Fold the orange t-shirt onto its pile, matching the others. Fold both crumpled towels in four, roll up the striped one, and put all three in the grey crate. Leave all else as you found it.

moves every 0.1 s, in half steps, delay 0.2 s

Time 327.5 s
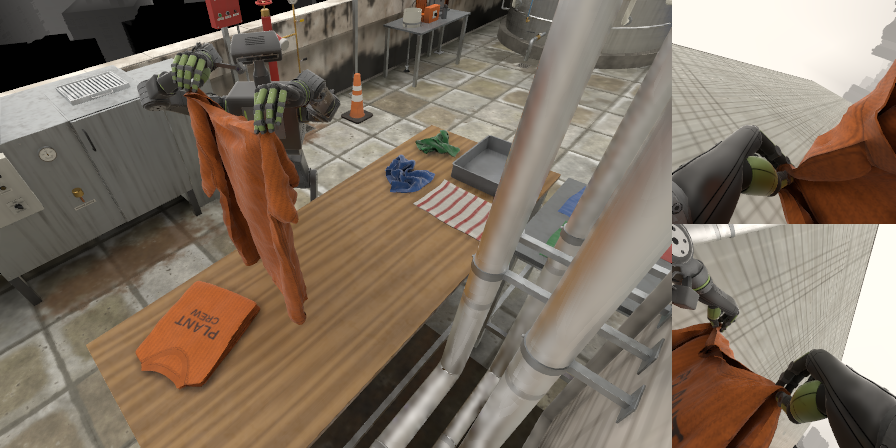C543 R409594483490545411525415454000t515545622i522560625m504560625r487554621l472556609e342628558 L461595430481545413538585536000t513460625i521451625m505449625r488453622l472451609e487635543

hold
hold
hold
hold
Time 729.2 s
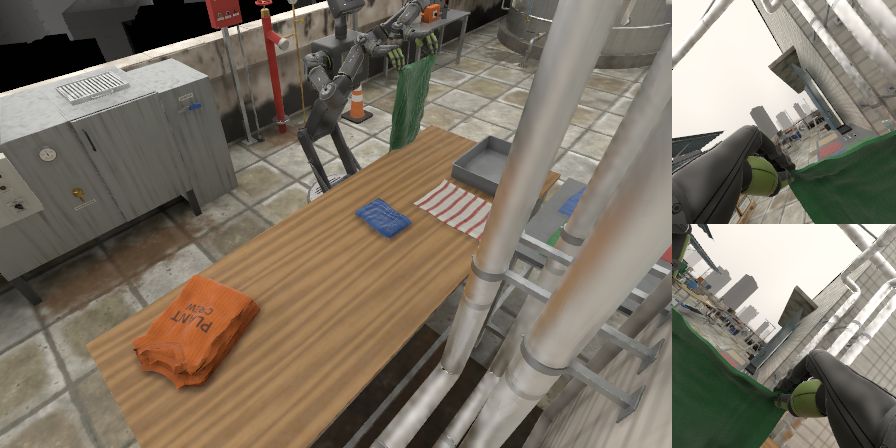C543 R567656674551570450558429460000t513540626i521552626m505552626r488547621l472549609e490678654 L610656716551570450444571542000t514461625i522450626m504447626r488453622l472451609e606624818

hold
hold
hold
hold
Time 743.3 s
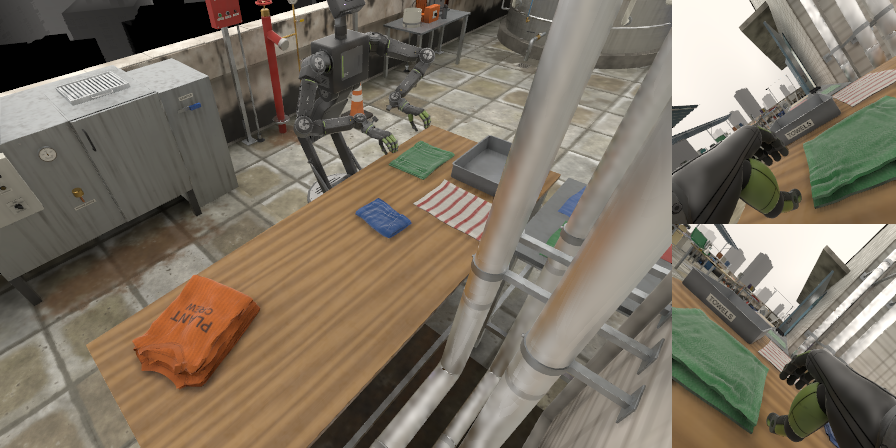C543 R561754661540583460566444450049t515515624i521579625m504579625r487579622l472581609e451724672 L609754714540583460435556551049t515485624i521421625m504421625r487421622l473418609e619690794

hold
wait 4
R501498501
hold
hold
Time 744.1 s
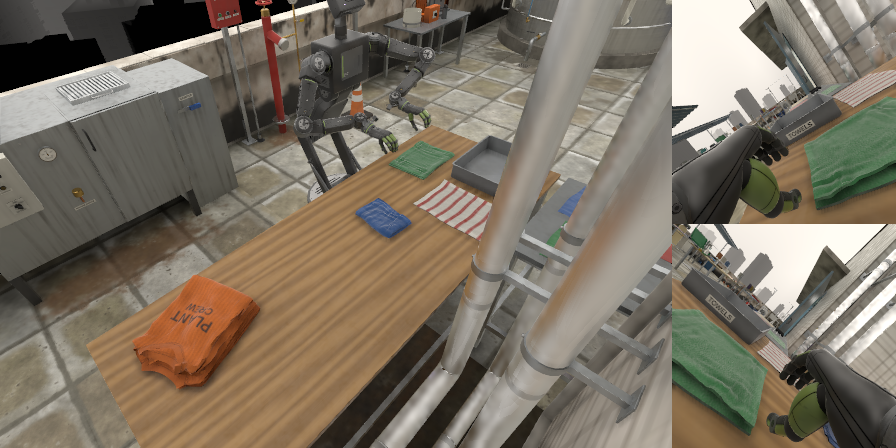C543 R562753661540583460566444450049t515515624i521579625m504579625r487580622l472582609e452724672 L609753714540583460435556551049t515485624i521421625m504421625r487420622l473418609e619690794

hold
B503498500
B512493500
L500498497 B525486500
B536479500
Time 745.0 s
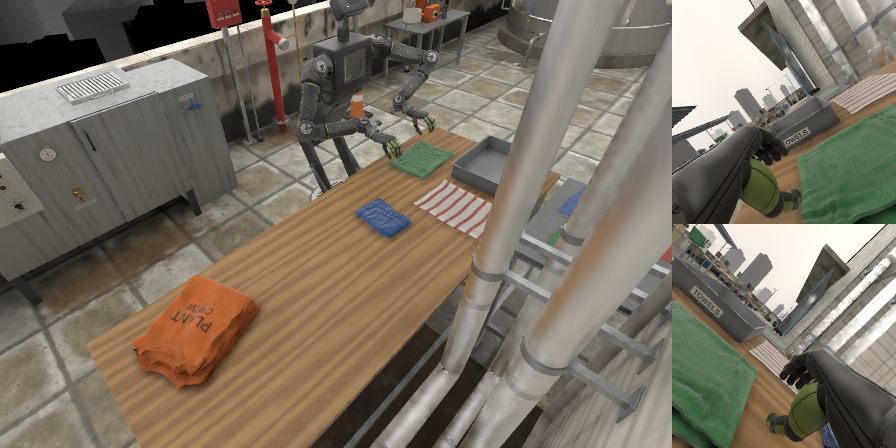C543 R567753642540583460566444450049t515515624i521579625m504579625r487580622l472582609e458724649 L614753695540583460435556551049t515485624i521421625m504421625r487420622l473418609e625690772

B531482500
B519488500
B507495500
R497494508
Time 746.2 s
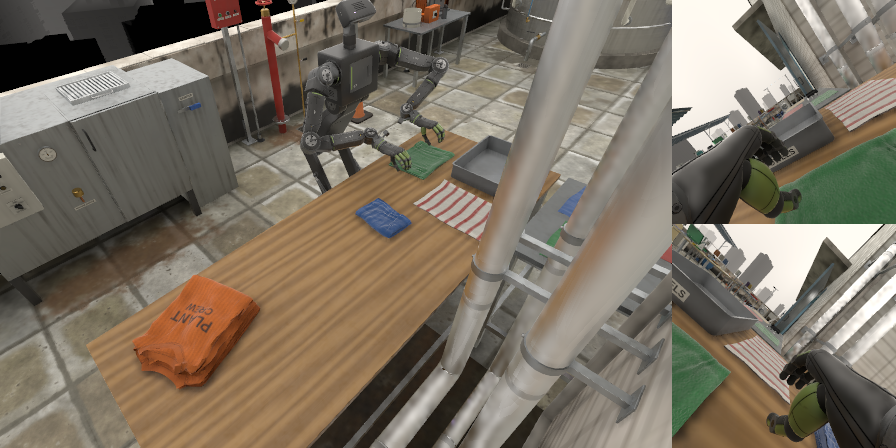C543 R572753622540583460566444450049t515515624i521579625m504579625r487580622l472582609e462724633 L620753676540583460435556551049t515485624i521421625m504421625r487420622l473418609e630690756

R497492503501494501500 L503492497503506500500
R493484504503488506500t500502500r500499500l500499500 L507486493506514503500t500498500r500501500l500501500
R489478508504482507500t500501500i500499500m500499500 L510478487508522503500t500499500m500501500
R487474513506478508500i500500501m500500501 L511476486511526503500m501500500
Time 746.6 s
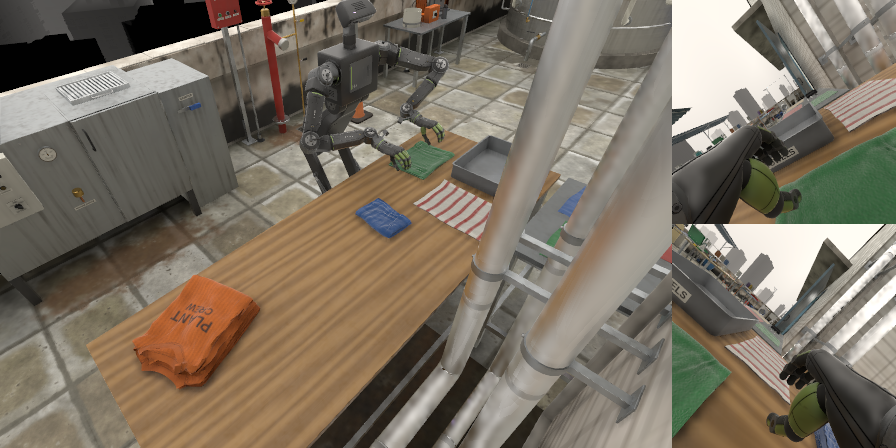C543 R572752623540583462568445452049t515515624i521579625m504579625r487580622l472581609e461722632 L620752675538583460436555554049t515485624i521421625m504421625r487420622l473418609e631687758

R486474514506474511500t500505500i500498500m500499500r500499500 L510476484511528503500t500495500i500502500m500501500
R486476514506474511500t501500500i499500500r500499500l500499500 L509478483511530503500t500499500i500500501m500500501r500501500l500501500
R487480513507474510500t500504500i500497500m500498500 L509480480513530504500t500495500i500502500m500502500
R487482513507474510500t500499500i500499500m500499500r500499500l500498500 L504482479513530504500t500501500i500499500m500501500r500502500l500502500e503470517
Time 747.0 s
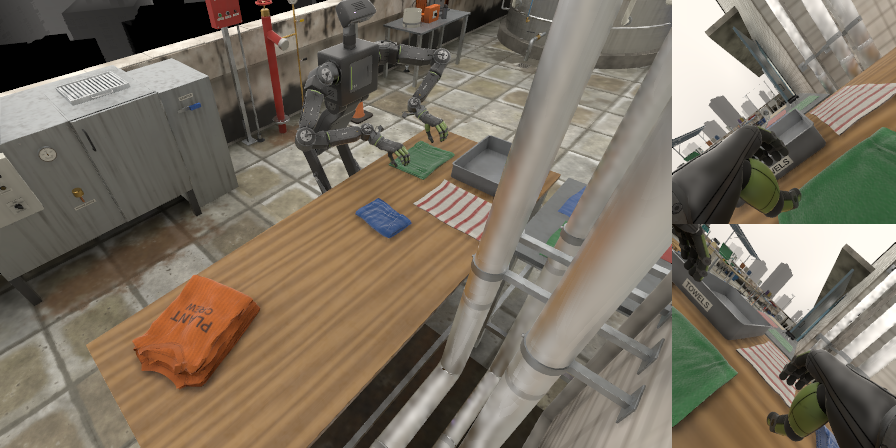C543 R569747626539588472580452463046t515518624i521578625m504579625r487579622l472581609e456712626 L622748672528587460447549569046t515482624i521422625m504421625r487421622l473419609e632678764

R489486514507474513500t500505500i500498500m500499500r500499500l500499500 L501486479511530503500t500496500i500503500m500502500
R489488514506476511500t500499500r500498500l500499500 L501488479511530503500t500501500i500500501m500501500
R489490514507476510500t500499500m500498500 L501490479513528504500t500496500i500503500m500501500
R489490514507474510500t500499500m500499500l500499500 L497492477513528504500t500501500i500501500r500501500l500501500e499478487
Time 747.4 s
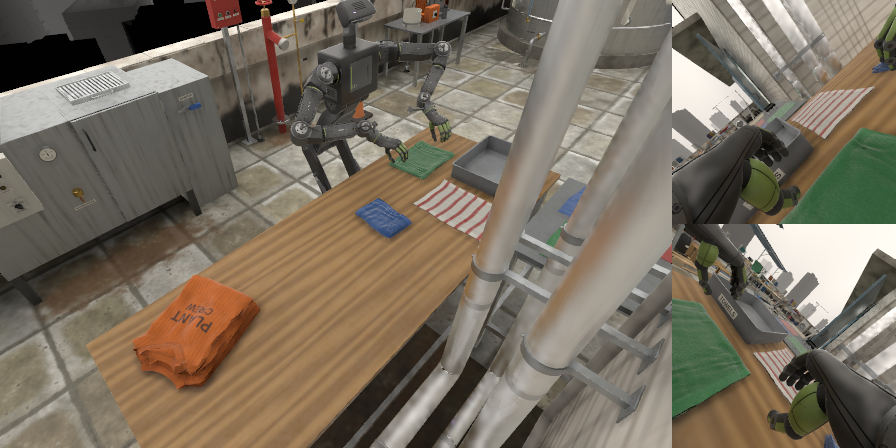C543 R567745629536592484590461478042t515520624i521576625m504577625r487577622l472579609e454703622 L623745667517592464464540584042t515480624i521423625m504423626r487423622l473421609e633671765

R490492516506474511500i500499500m500498500r500499500 L494494477511530503500m500502500e497476480
R490494516507474513500m500499500r500499500l500498500 L496494479511530503500t500501500i500501500m500501500r500502500l500502500
R491494517508474511500t500505500i500497500m500499500 L496494479511528503500m500502500
R491494517507474510500t500499500i501500500r500499500 L492496477511528503500m500501500
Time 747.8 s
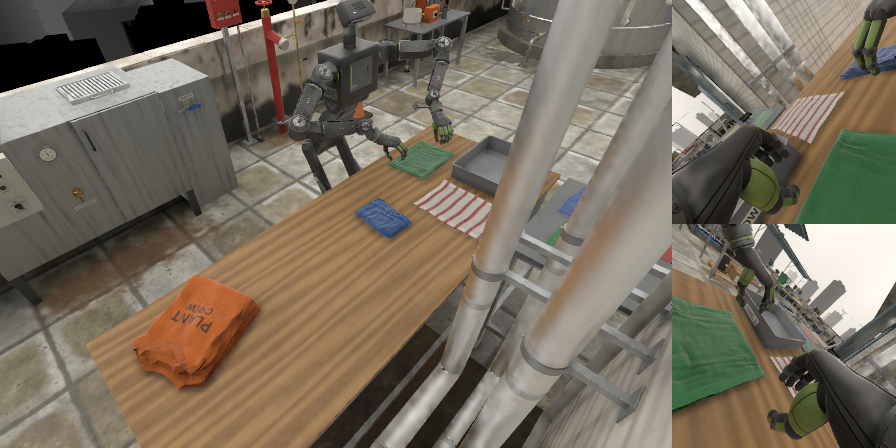C543 R564744633530595494595470495042t515519624i521575625m504575625r487576622l472578609e454694618 L622744662507595470483531593041t515481624i521425626m504424625r487424622l473422609e632664760

R491498520501474510500t500504500i500498500m500498500 L487500476513530501500i500501500m500501500
R494502523497472508500t499500500i500499500m500499500r500499500l500499500 L486502475510530499500r500501500
R496506530496470510500t500499500i500499500m500499500 L480506472508530497500i500501500m500501500
R500510534496470510500t500499500r500499500e533488490 L477512469510530496500i500501500l500501500
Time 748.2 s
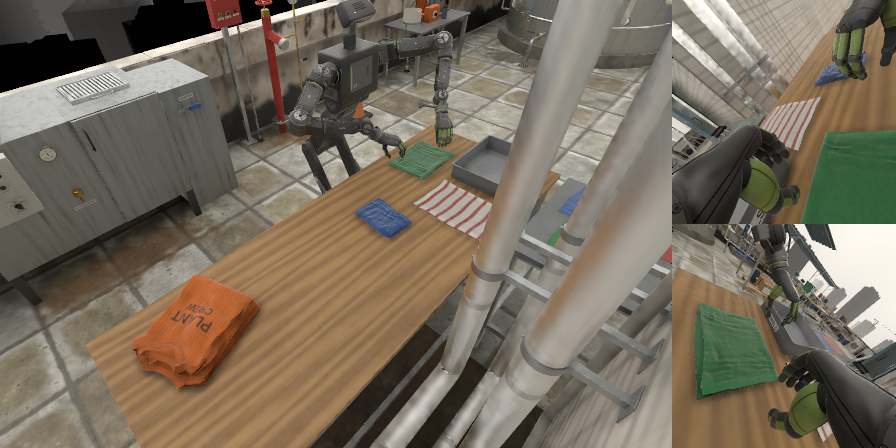C543 R562744637523597502597477513038t515521624i521574625m504574625r487575622l472577609e456688616 L620744657500598478504522597040t515480624i521426626m504426625r487425622l473423609e628655748

R503516537497470511500 L473514465511530497500t500495499i500503499m500502499
R504520538496470510500t500501500r500499500l500499500 L470518462510530499500t500499500i500501500m500501500r500501500l500501500
R507524541496468510500i500499500m500499500 L466524460508530497500t500496500i500502500m500501500
R511526540496468510500i499500500m499500500r500499500 L465526459510530496500t500502500i500499500m500499500l500501500
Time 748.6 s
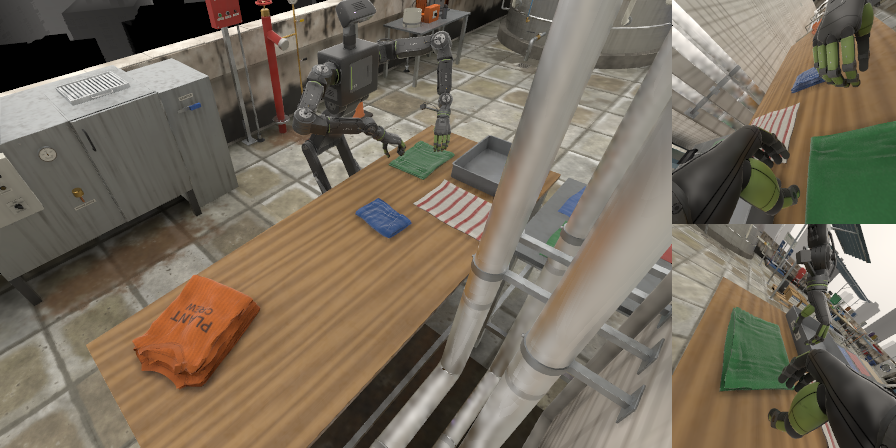C543 R562746643515599503593484533038t515520624i521573625m504573625r487574622l472576609e461687615 L616746650498599485524515596037t515479624i521427625m504427625r487426622l473424609e623653737

R516528538496470510500t500505500i500497500m500499500 L463528460510530496500t500501500i500499500m500501500e468540439
R518530538496472510500t500501500i500499500 L465530462508528497500i500499500e473554450
R523534537499472507500 L466536466508528497500m500501500e470562453
R525538534500472503500t500498500i500501500 L465538467507530496500e468570456
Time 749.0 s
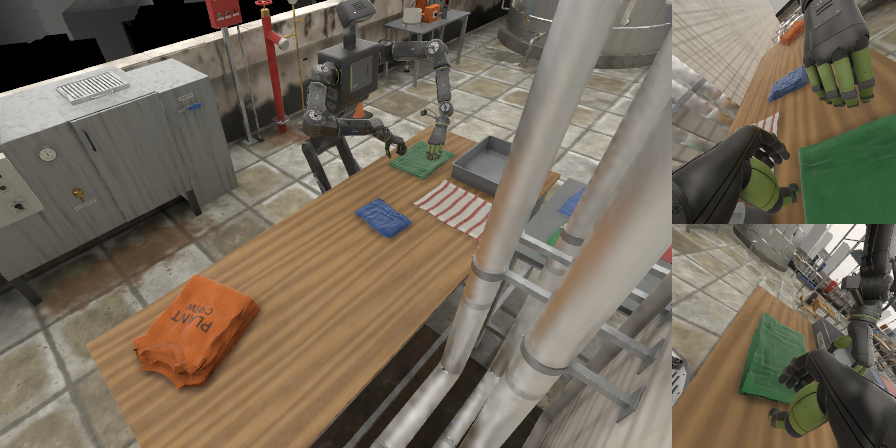C543 R564752651507600503584492554036t515522624i521572625m504573625r488573622l472575609e472689614 L608752641498600493546507589036t515479624i521428625m504427625r487427622l473425609e616658722

R523538528500476500500e531518506 L472536475506524497500e470566465
R518532521500484497500e533522510 L480530483503516497500e475556475
R511516511501492499500 L489514491
L496504501500502500500
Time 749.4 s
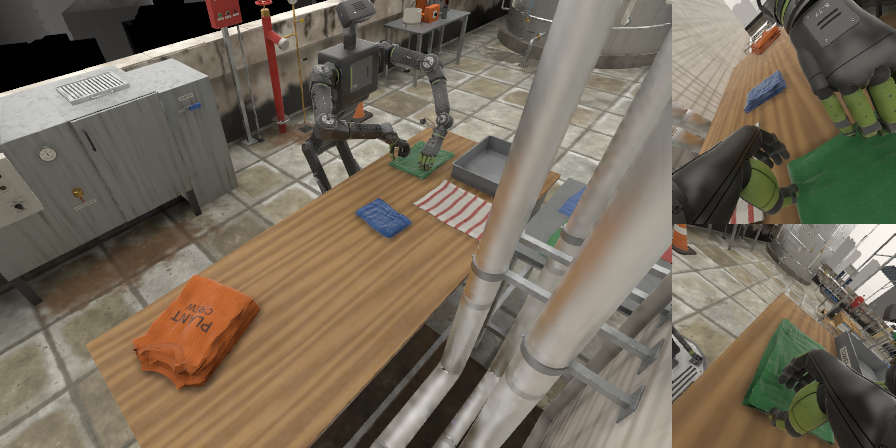C543 R569762658504600504570495571035t515522624i521572625m504572625r488573622l472575609e485695616 L601762633499600500564500577036t515479624i521427625m504428625r487427622l473425609e608674711

R500496503
hold
R500498503
hold
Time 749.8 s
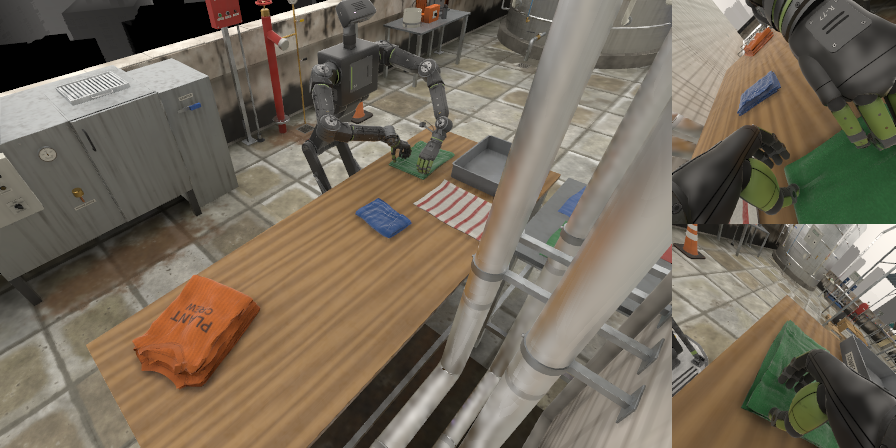C543 R570763659504600505568494573036t515522624i521572625m504572625r488573622l472575609e485696616 L600763633500600500566500575036t515479624i521427625m504428625r487427622l473425609e608675711

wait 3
R500502506 L501500504
R501506507 L503504506
R501510507 L504510507e503520506
R503512508 L503512508e506524508
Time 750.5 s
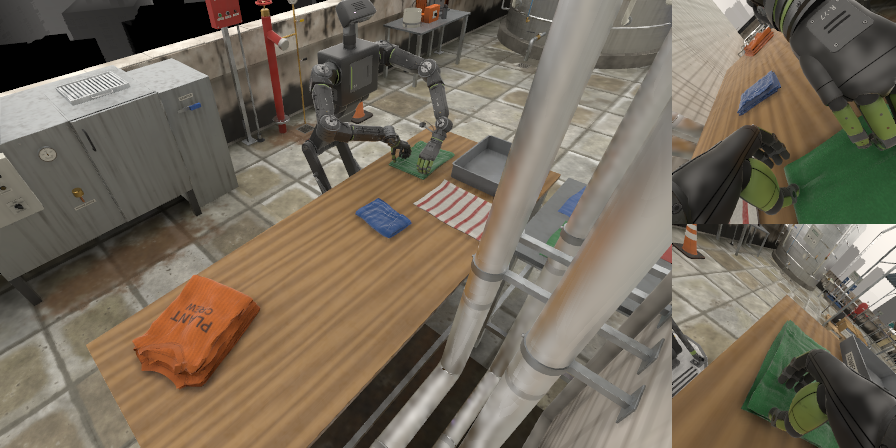C543 R571764659504600505568494573036t515522624i521572625m504572625r488573622l472575609e485696616 L601764633500600500566500575036t515479624i521427625m504428625r487427622l473425609e608675711

R503514511 L503514508
R503514511 L503514508
R501512510 L501512507
R501506507499500499500 L501506507e503518506
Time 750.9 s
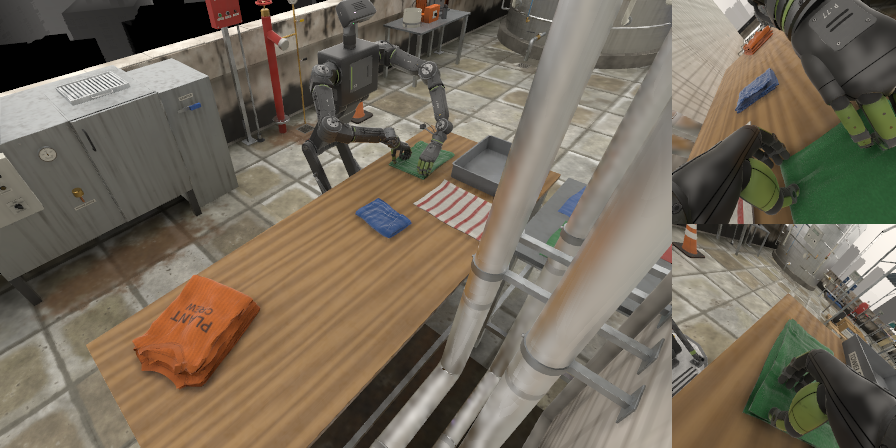C543 R571768661504600505568494573036t515522624i521572625m504572625r488573622l472575609e487699617 L602767634500600500566500575036t515479624i521427625m504428625r487427622l473425609e609679712

R500502506
hold
hold
hold
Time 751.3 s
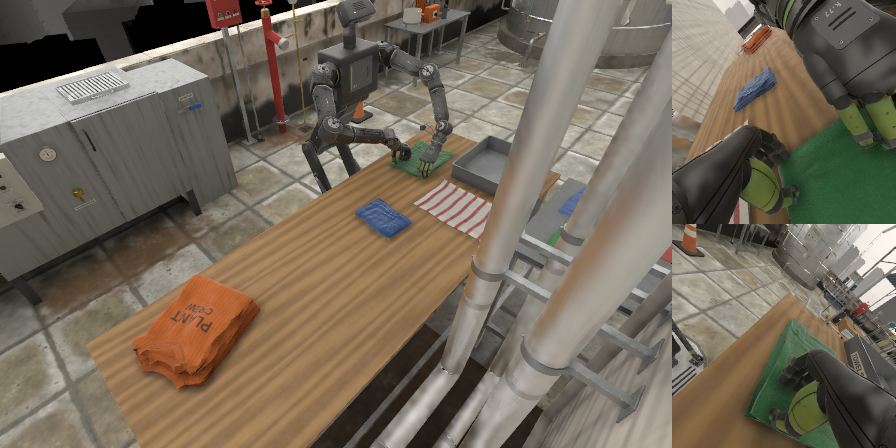C543 R572769662504600504568494573036t515522624i521572625m504572625r488573622l472575609e487699618 L602769634500600500566500575036t515479624i521427625m504428625r487427622l473425609e609681713

hold
hold
L497498503
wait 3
R499504501 L500502503
R500510503 L500508503
R500512503 L499510504
R500510503 L497510503e497522503
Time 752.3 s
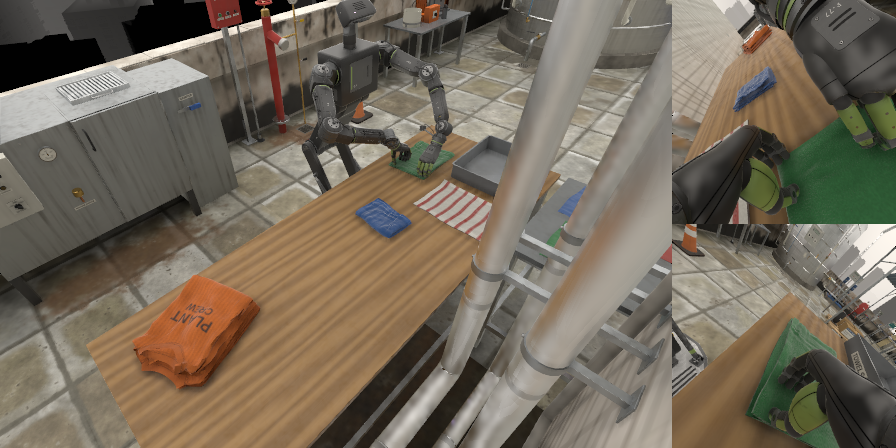C543 R572770662504600504568494573036t515522624i521572625m504572625r488573622l472575609e487700618 L602770634500600500566500575036t515479624i521427625m504428625r487427622l473425609e609682713

hold
R499506501 L500502503
Lr500504500l500504500
Lt501495500i500502500m500501500r500506500l500506500
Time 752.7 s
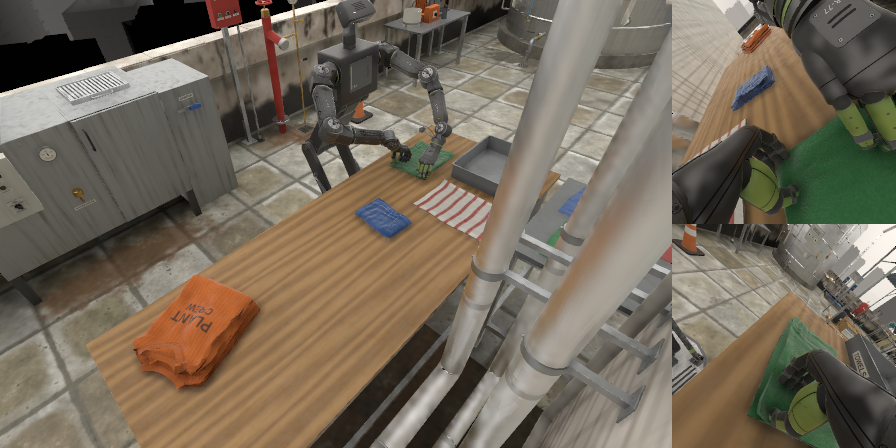C543 R572771662505600504568494573036t515521624i521572625m504572625r488573622l472575609e488700618 L602771634500600500566500575036t515479624i521428625m504428625r487427622l473425609e609685714

Lt501491499i500505500m500502500
Rt500502500r500494500l501494500 Lt501488498i500506499m500503500
R500506503t500508499i500496500m500498500 L501500504i500506499m500503500r500503500l500502500
Rt501516497i500492499m500496499 Lt500496499m500503500r500503500l500503500
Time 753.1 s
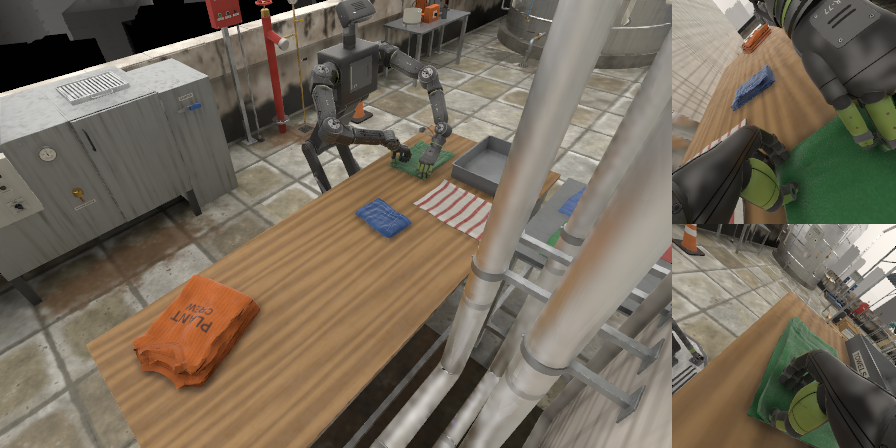C543 R572771662504600504568494573036t515522624i521572625m504572625r488571622l472574609e488700618 L602771634500600500566500575025t516471623i521431625m504430625r487433622l473431609e609685714

R500504506t502525493i499487497m500493498l500498500 L501500504t500501500i500502500r500503500l500504500e503512506
Rt503525491i499486496m500492498r500497500l500497500 L503500506t500500501i500502500m500502500r500502500
R500502506t502515495m500493499r500496500l500496500 Li500501500r500502500
Rt500507498i500492498r500496500l500496500 Lt500496500i500503500m500502500l500501500
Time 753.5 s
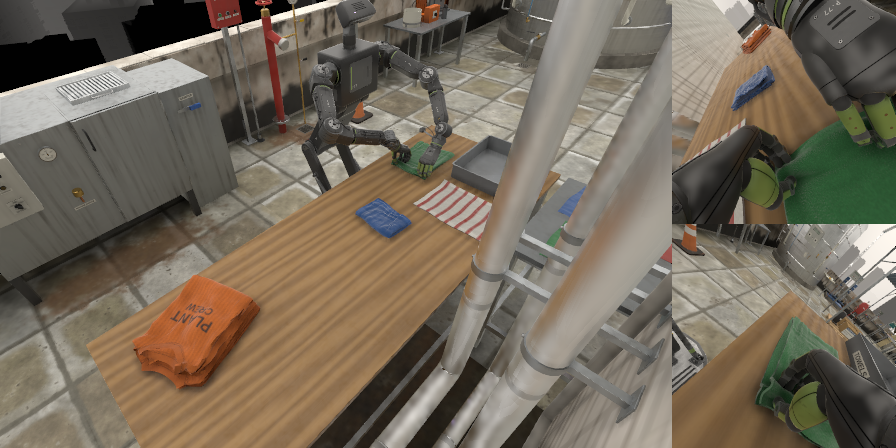C543 R572771662504600504568494573007t517542619i520563624m504566623r488566622l473568609e488701618 L602771635500600500566500575019t516468623i521434625m504434624r487436622l473435609e610686715

R500500506t500504499i500493499r500496500l500496500 L501500504t500492498i500506499m500503500r500502500l500502500e500512506
Rt500503500m500497500l500497500 L503500506t501489496i500508498m500505499r500502500l500503500
R501500504t500502500i500494499r500497500l500497500 Lt500492498r500503500
R501502504t500506498i500493498m500496499r500497500 L503500506t501490497i500507499m500504500l500502500
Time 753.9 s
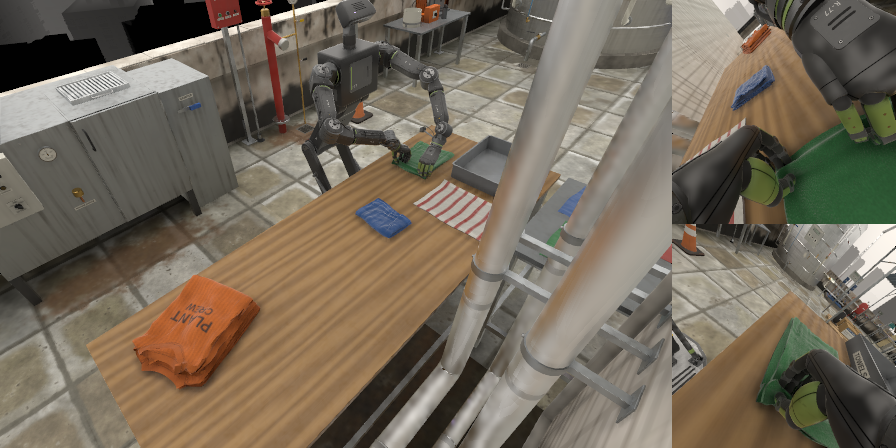C543 R572771662505600504568494573006t517542620i520562624m504563624r488562622l473564609e488701618 L602771635500600500566500575012t516464622i521438624m504436624r487438622l473436609e610686715

R500502506t500506498l500498500 Lm500503500
R501502507t500510497i500491498m500496499 L504498504t502484494i499510497m500505499r500502500l500502500
Rt501513495i500489497m500495499r500498499 L504500504i499511496m500506498r500503500l500503500
Rt501517493i500487496m500493498l500499500 L504500504t503482492i499513495m500507498
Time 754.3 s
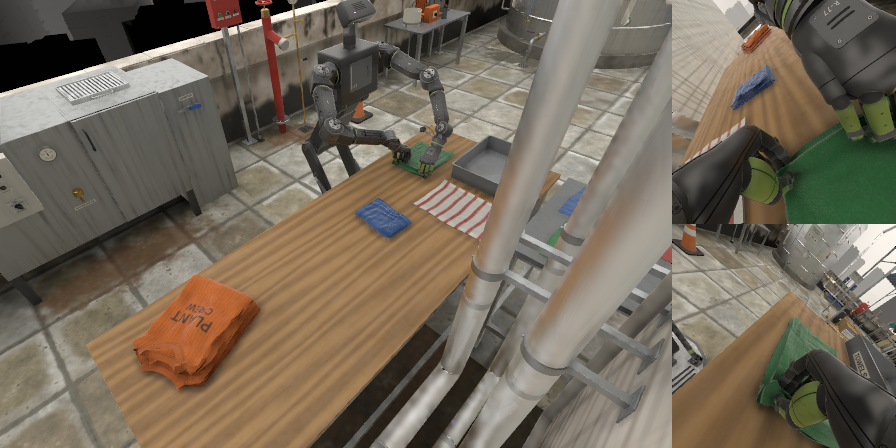C543 R573771663505600504569494573005t517541621i520561625m504562624r487559622l472561609e489701618 L603771636500600500566500575005t515460622i521440625m504439624r487441622l473439609e611687716

R501502507t502520491i500486494m500492497r500497500l500498500 Lt503480491i499514495m500507498
Ri499485494 L503500506t503479491i499515495m500508498r500501500l500501500
Rm501492497l500498500 L503500506t503479490r500501500
R501502507t502520490r500498499 L504500504t504478490i500516494m500509497r500502500l500502500
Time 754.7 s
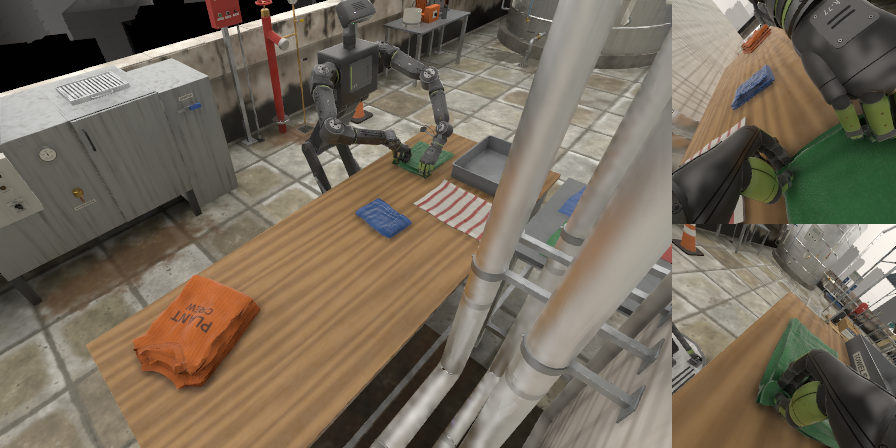C543 R573771663505600504569494573004t517542621i521560625m503561625r487558622l472559609e489701619 L603771636500600500566500575004t515459622i521440625m504440624r487443622l473441609e611687716

L504500504r500502500l500502500
Rt502520491 Lt504477489i499516494r500502500
R500502506 L503500506t503477489i498517494m501509497l500501500
R501502507t502521491 L503500506
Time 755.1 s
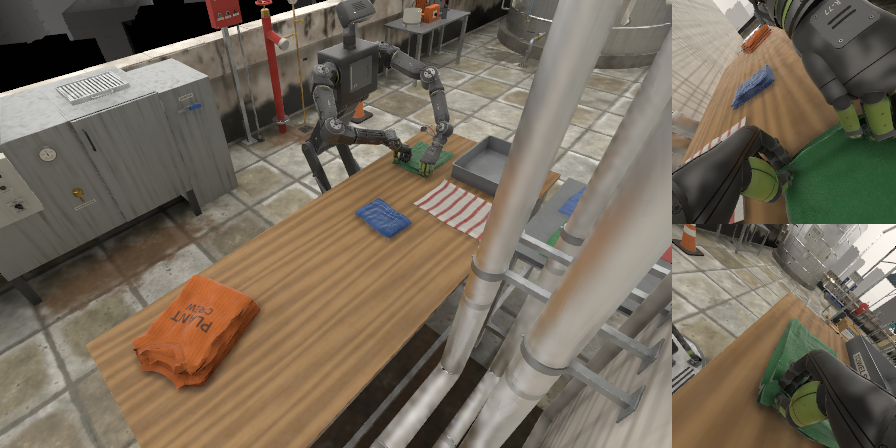C543 R573771663505600504568494573003t516542621i520560625m504560625r487557622l472558609e490701619 L603771636500600500566500575003t516459622i522440625m504441625r487445622l473443609e611687717

Ri500484494m500492497l500499500 Lr500501500l500501500
Rt502521490r500498500 Lt504476489i500517493m500510496l500502500
Ri500483494m501491497 Lr500501500
Li499518493
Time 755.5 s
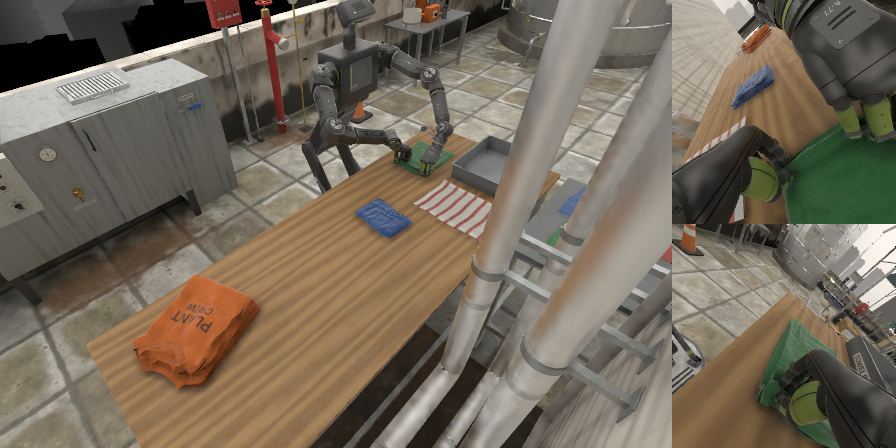C543 R574771664505600504568494573003t516543621i520561625m504561625r487557622l472557609e490701619 L603771636500600500566500575003t515459622i520441625m504441625r487447622l473445609e611686717

Rr501498499 Lt503475488r500501500
Rt502522490i500483494m500490496r501497499l500499500 Li499518493
L503502503m501510496
Ri500482493 L503500503
R499500504t502523489l500499500 L501496504r500501500l500501500
R499494504 L503490506
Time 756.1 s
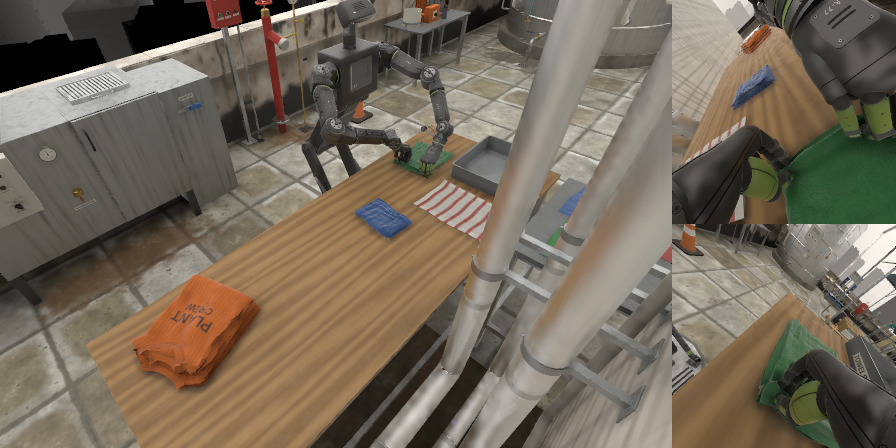C543 R574771664505600504568494573003t516542622i520560626m503560625r488556622l472556609e490701619 L604771637500600500566500575003t515459622i520441626m504442625r487448622l473446609e611686717

R500488506 L503484506
R503482508m501490496 L503478506
R503478508499500501500 L504474507
R504478510 L504476507497500500500
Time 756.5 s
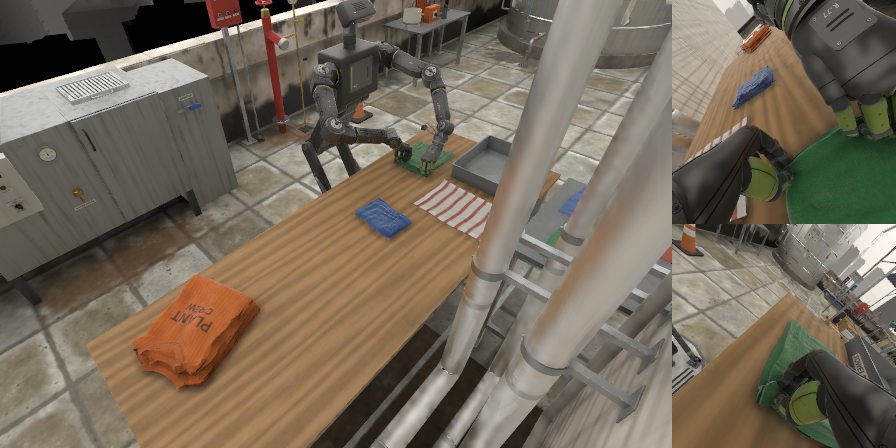C543 R574769664504600504568494573003t517542622i521560626m503560626r488555622l472555609e490700618 L604769637500600500566500575003t515459623i521441626m504442626r487449622l473447609e613684718

R506480511497500503500r500497500 L506478508
R506480511496500504500 L507478510499500501500
R507480513496500504500r500497499 L508478511497500503500
R507480513497500503500e521480499 L507480513i499519493
